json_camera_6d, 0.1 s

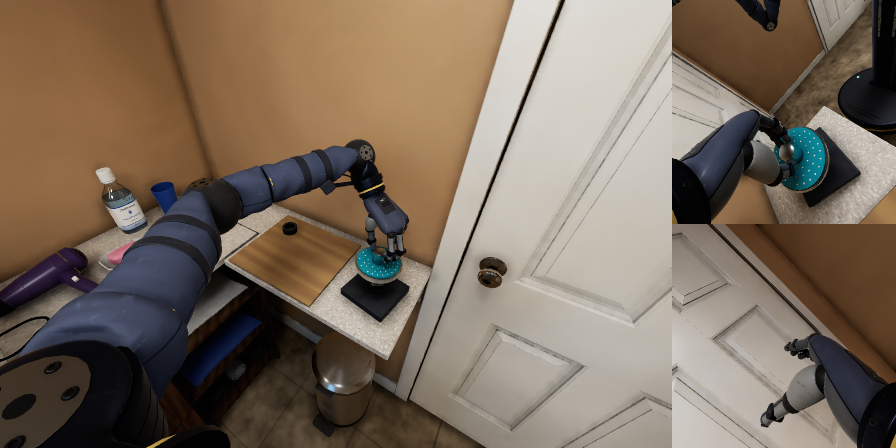R 588 43 146, 35 -59 73, 92 7 -38, 96, tips 15 -12 123, 21 106 124, 4 106 125, -13 107 122, -28 104 102. L 104 65 648, 0 79 62, -65 -47 60, 29, tips 15 -25 124, 23 -69 125, 6 -69 125, -10 -43 56, -22 -41 51. Base. Head 33 38. Camera 597, 0 -79 -61
{"right": {"position": [0.588, 0.043, 0.146], "rotation": [-0.172, -0.805, -0.568, 0.922, 0.072, -0.381], "gripper": 0.096, "thumb": [0.015, -0.012, 0.123], "index": [0.021, 0.106, 0.124], "middle": [0.004, 0.106, 0.125], "ring": [-0.013, 0.107, 0.122], "little": [-0.028, 0.104, 0.102]}, "left": {"position": [0.104, 0.065, 0.648], "rotation": [-0.763, 0.398, -0.509, -0.646, -0.469, 0.602], "gripper": 0.029, "thumb": [0.015, -0.025, 0.124], "index": [0.023, -0.069, 0.125], "middle": [0.006, -0.069, 0.125], "ring": [-0.010, -0.043, 0.056], "little": [-0.022, -0.041, 0.051]}, "base": [0.000, 0.000, 0.000], "head": [0.578, 0.659]}

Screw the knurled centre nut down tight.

{"right": {"position": [0.588, 0.043, 0.145], "rotation": [-0.172, -0.805, -0.568, 0.922, 0.072, -0.382], "gripper": 0.096, "thumb": [0.015, -0.012, 0.123], "index": [0.021, 0.106, 0.124], "middle": [0.004, 0.106, 0.125], "ring": [-0.013, 0.107, 0.122], "little": [-0.028, 0.104, 0.102]}, "left": {"position": [0.103, 0.065, 0.646], "rotation": [-0.373, 0.568, -0.734, -0.928, -0.232, 0.292], "gripper": 0.029, "thumb": [0.015, -0.025, 0.124], "index": [0.023, -0.068, 0.125], "middle": [0.006, -0.069, 0.125], "ring": [-0.010, -0.042, 0.058], "little": [-0.021, -0.041, 0.052]}, "base": [0.000, 0.000, 0.000], "head": [0.578, 0.659]}
